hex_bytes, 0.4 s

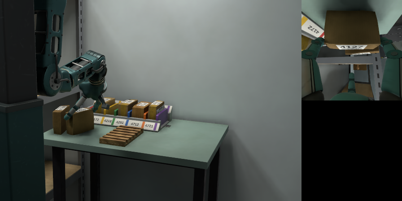R -278 350 1480, -62 67 41, -76 -37 -53, 147, tips 0 -82 152, 71 41 152, -71 41 153. Base. Camera 455, 1 22 98, 100 -2 0

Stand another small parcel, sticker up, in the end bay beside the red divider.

8087F47F88008008001128008278077BB7DE80282A7E5803800800800
